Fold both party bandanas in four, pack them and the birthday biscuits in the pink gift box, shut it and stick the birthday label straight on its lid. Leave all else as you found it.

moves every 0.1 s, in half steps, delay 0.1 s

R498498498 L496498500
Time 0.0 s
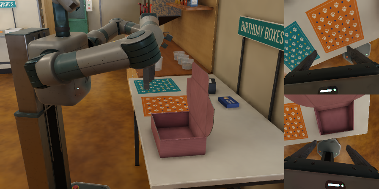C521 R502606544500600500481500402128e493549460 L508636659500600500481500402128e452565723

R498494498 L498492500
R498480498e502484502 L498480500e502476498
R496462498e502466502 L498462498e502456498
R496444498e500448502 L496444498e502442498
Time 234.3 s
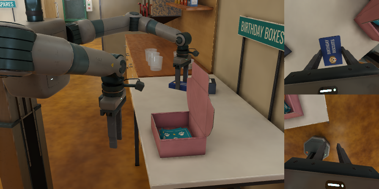C521 R471627455500600500480500402044e427533387 L549638621500600500443500418078e481552670

L549496441500512500500 B493492524
L549496443500510500500 B493492524
L549498443500512500500 B493492523
L545498447500512498500e547498439 B494492523
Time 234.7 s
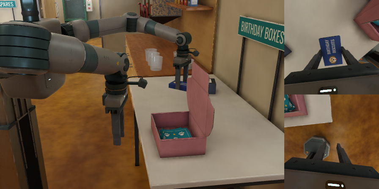C521 R473627459500600500487500401044e434533388 L549638621500600500443500418078e478552665

L543496445500510498500 B494492522
L543496449500510498500 B494493522
L541498449500510498500 B494493521
L541498453500510498500 B494493520
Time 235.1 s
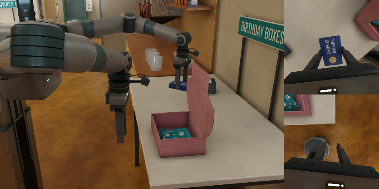C521 R475627463500600500493500400044e440533389 L549638621500600500443500418078e474552659

L539498453500510500500 B495493519
L537496455500508500500 B495494519
L535496457500508500500 B495494518
L533498462500508498500 B495495517
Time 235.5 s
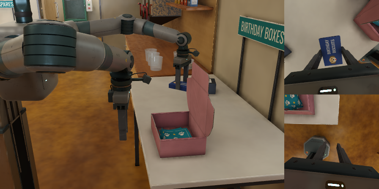C521 R477627466500600500499500400044e446533391 L549638621500600500442500418078e472553654

L531496462500508498500 B496495516
L529496464500508498500 B496495515
L528498468500506500500 B496495514
L526498470500506500500 B496496513
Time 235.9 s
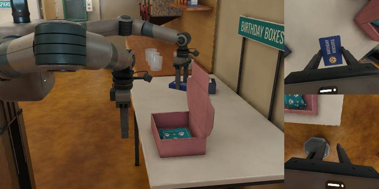C521 R478627470500600500503500400044e451533393 L549638621500600500442500418078e470555649

L524498472500506500500 B497496512
L520498476 B497496510
L518498476500504498500e523500462 B497497509
L516496480502504498500 B497497509
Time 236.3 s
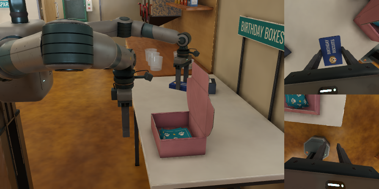C521 R479627472500600500507500400044e454533394 L550638620500600500442499418078e468556644

L514494482 B498497508
L510496486500504500500 B498498506
L510498486 B499499505
L508498492 B499499504
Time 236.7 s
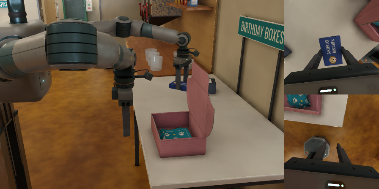C521 R479627473500600500509500400044e456533395 L549638620500600500442500418078e467555641

L504498496500502500500 B499499503
L502498496
L498496496
hold
